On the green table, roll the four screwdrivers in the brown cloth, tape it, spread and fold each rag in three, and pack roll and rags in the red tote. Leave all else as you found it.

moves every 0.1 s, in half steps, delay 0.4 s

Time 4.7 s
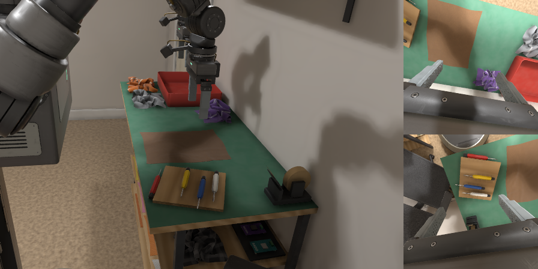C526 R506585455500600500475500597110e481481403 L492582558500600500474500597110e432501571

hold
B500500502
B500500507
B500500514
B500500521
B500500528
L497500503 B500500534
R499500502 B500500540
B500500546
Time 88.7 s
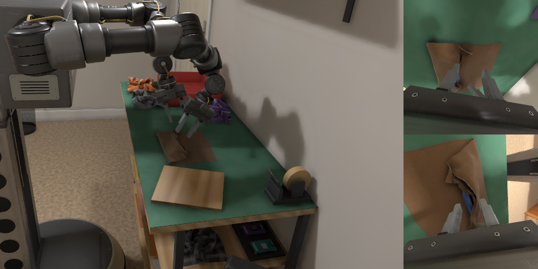C526 R496639528457590489413456478038e495545488 L490636551532593481594472521046e456550621

R505486470508500465503 L500494497515494526500
R503492481505500478500 L500494497510496516500e511480459
hold
L500500503
hold
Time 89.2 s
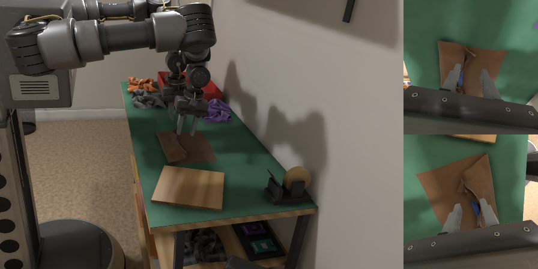C526 R498635520490600498404490476038e500536468 L490635550507600496597494524040e462544605

hold
hold
hold
hold
R501502498500484500500 L502504501500516500500
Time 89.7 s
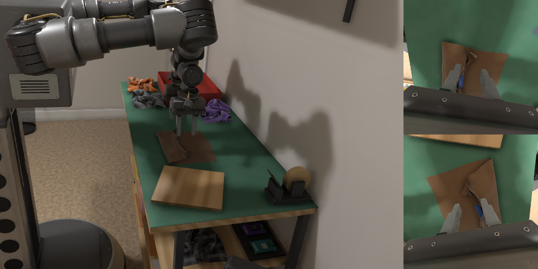C526 R499634518500600500403500475041e500534465 L490634550500600500597500525040e464541600

R504506498500468500500 L502506504500532500500
R504508498500462500500 L502508504500538500500
R504508498500462500500 L500508503500538500497
R504508498501464498500e497494503 L500508503500536500500
R506508500501464498500 L502506504500536500500
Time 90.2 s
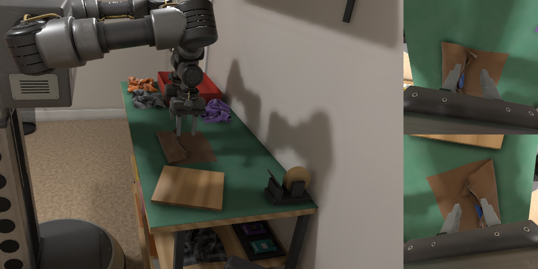C526 R499635517500600500404500471041e500534465 L490635550500600500598500521040e464541600

R504508498500464500500 L503506503500536500500
R504508498500464500500 L503508503500536500500e501490493
R504508498500464500500 L500510503500536500500e501492493
R504508498500462500497 L502508504500538500500
R504508498500462500500 L502508504500538500500
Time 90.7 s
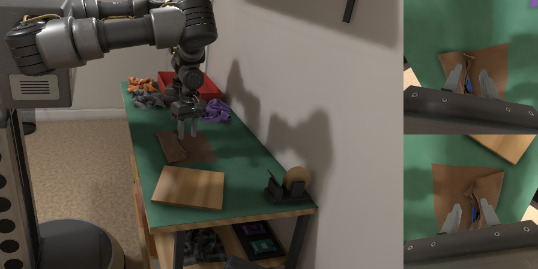C526 R500637517500600500420501441041e500533466 L491637551500600500599500487037e464541600

R506506500500464500500 L502506504500536500497
R506506500500464500500 L500508503500536500500
R504508498500464500500 L502508504498536499500
R504508498500464500500 L502508504498536499500
R504508498500464500500 L502508504500536500500
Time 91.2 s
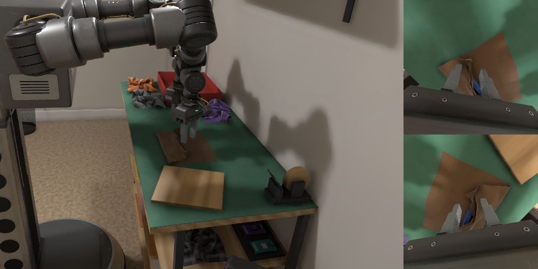C526 R501639517500600500445500417040e500533467 L491639552500600500589500454037e464540598

R504508498500462500500 L502508504500536500500
R504508498500462500500 L503506503500538500500
R504508498500464500500e504512495 L502506501500538500500
R504508498500464500500e506520490 L500508503500536500497
R504508498500464500500 L502508504500536500497
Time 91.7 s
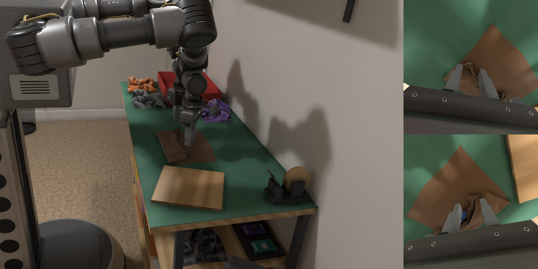C526 R503641516500600500475500403038e500533468 L492641553500600500569500427034e464540598

R506508500501464498500 L502510504500536500497
R503512500501472498500 L500512503501528498500
R501518498500480500500e504520498 L499518502500520500500e502502491
R501522498e505530497 L500522500500510500500
R501526498e505534497 L503524500
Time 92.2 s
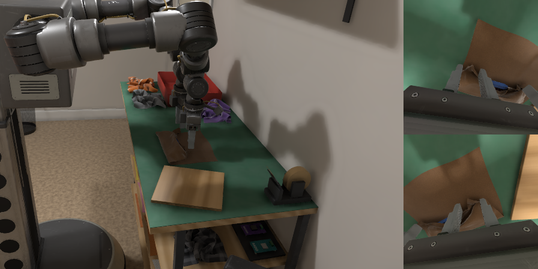C526 R504644516500600500509500400038e500536467 L492643554500600500540500408031e464539597

R500528500 L500528500
R500524500 L500526500
R499516502 L497516500
hold
R500500500
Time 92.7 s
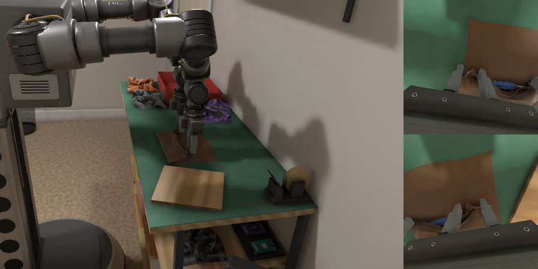C526 R504649516500600500525500403038e501541467 L492648554500600500525500403031e465541595

hold
R500498500500500500491 L500500500500500500494
hold
hold
hold
hold
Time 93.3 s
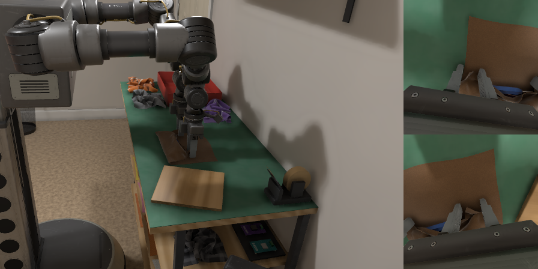C526 R504652516500600500525500403038e501544467 L492652554500600500525500403031e465544595

hold
R500500500500500500492 L500500500500500500493
hold
hold
hold
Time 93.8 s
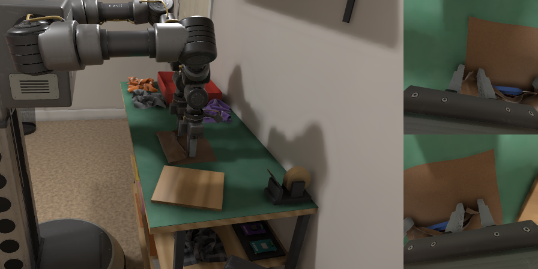C526 R504652516500600500525500403029e501544467 L492652554500600500525500403025e465544595

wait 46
R498500499500500500491 L500500500500500500491
L500500500500500500491
R500500500 L500500500500500500491
hold
R500500500500500500494 L500498500500500500497
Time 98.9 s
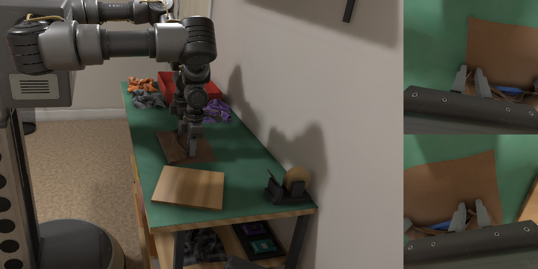C526 R504652516500600500525500403021e501544467 L492652554500600500525500403018e465544595

hold
R500500500500500500505 L500500500500500500505
hold
R500500500500500500495
L500500500500500500495
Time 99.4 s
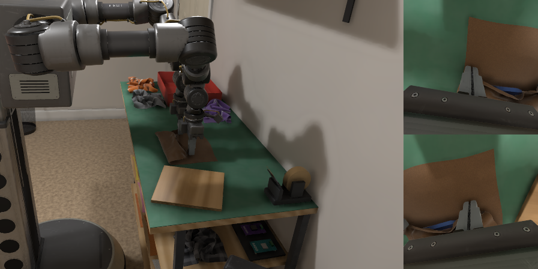C526 R504652516500600500525500403002e501544467 L492652554500600500525500403002e465544595

hold
hold
hold
hold
hold
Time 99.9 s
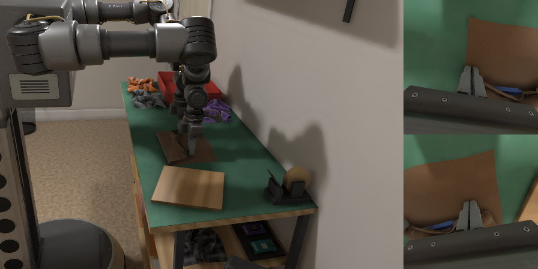C526 R504652516500600500525500403001e501544467 L492652554500600500525500403002e465544595

hold
R501492496 L502492501
R502486491 L503486503
R505484488 L503484503
R506486487 L503484503
R509488486 L505486504
R509488486 L506488505
R509488486 L509490505
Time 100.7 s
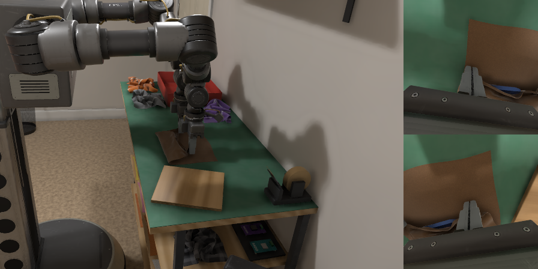C526 R505650515500600500525500403001e501543466 L493650555500600500525500403002e465543595

R509488486 L509490508
R510490485 L511490509
R510492485 L511492509
R506496490 L506496505
hold
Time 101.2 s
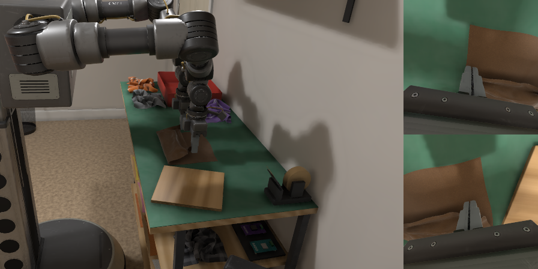C526 R507647511500600500525500403001e502541462 L495647556500600500525500403002e465541596

hold
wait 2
R498506499500500503500 L497506500499500504500
R497510500498500506500 L497512500498500509500
R497510497498500509500 L496514499497500510500
R498510499498498509500 L496514499497500510500
